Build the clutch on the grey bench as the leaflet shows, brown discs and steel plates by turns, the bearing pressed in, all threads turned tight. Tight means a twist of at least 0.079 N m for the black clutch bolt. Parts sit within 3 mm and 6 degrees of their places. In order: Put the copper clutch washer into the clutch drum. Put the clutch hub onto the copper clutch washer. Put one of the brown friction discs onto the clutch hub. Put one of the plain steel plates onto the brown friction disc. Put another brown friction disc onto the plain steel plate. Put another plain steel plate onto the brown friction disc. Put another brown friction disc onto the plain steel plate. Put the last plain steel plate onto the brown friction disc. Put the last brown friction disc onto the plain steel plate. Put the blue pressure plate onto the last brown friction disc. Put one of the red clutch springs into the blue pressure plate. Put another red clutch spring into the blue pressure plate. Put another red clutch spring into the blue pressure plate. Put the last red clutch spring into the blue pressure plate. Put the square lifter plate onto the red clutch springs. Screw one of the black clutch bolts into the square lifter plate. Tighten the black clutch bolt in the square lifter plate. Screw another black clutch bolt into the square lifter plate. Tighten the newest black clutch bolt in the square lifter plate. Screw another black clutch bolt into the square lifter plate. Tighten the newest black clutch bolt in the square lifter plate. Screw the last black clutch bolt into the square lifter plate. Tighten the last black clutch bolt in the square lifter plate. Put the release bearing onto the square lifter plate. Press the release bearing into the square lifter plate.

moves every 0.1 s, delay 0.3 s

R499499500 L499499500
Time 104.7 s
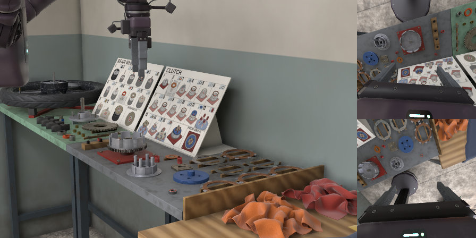C512 R475539599500600500525500403110e419457549 L466557698500600500475500597110e405472739

hold
R498499498
R498499495501501500500 L498500501
R499499492502502499500
R500499488502502499500e494501493
R499499485503503499500e491501492
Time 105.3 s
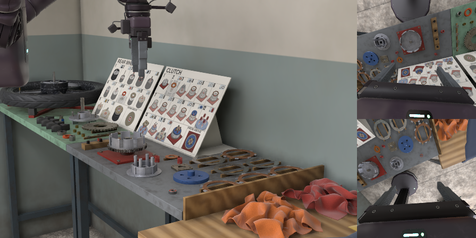C512 R475539598500600500524500403110e418457549 L466557698500600500475500597110e405472739

R498500483504503499500e490504489
R498502482505503499500e489506486
R497503481505503500500e488507485 L499499500
R495504480506503500500e487510483
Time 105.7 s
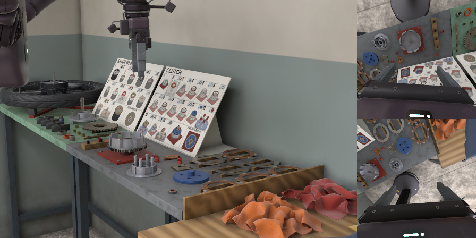C512 R475539593501600505520504402110e415458544 L466557698500600500475500597110e405472739

R494506482508503500500e486514481
R492509484509503500500e485516480
R491512487510503500500e486519480
R491514492511501500500e487523479
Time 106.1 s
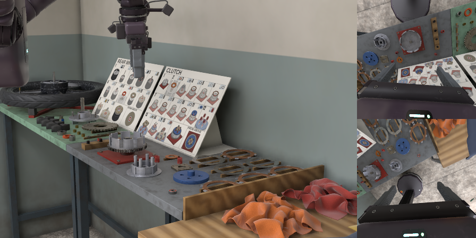C512 R474541584502599514516514402110e408462536 L466557698500600500475500597110e405472739

R490516497512500500500e489527480
R490519503513499500500e491530481
R491520509513497500500e495533482
R491521515513496499500e500538485
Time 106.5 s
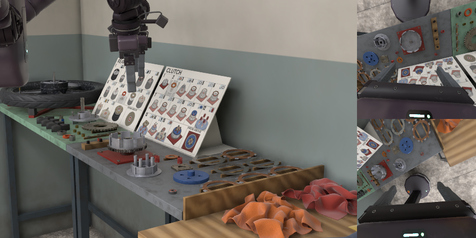C512 R471547579502595531513530406110e401471526 L466557698500600500475500597110e405472739

R492521522513495498500e504542488
R492521529512493498500e509542491
R492520535511490498500e517543496
R492518542510488497500e522543498
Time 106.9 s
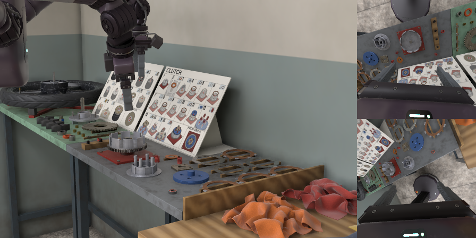C512 R468557584501587550518549415110e397487518 L466557698500600500475500597110e405472739

R490516547509487497500
R488513551507485496500e531537509
R485512553506482495500e535532514
R483508553505481493500e539525518
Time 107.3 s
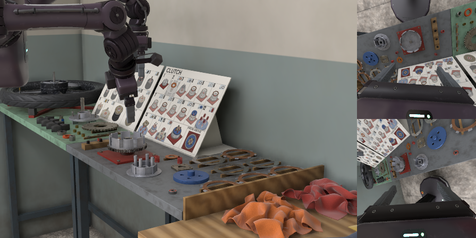C512 R465566600495577563533561428110e403505515 L466557698500600500475500597110e405472739

R480507550503480493500e540518522
R477507547501479492500e540509525
R476507542499479491500e540502528
R475507536497479490500e538498530
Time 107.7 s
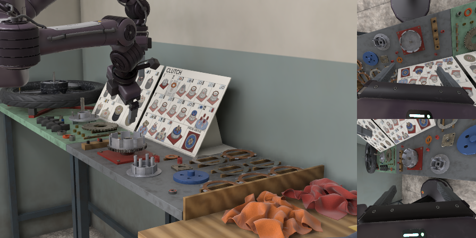C512 R459571624482572567556563446110e417518521 L466557698500600500475500597110e405472739

R476509530496479489500e535493531
R478510523494479488500e532485532
R482511516493480488500e530482533
R485513509492481488500e526479531
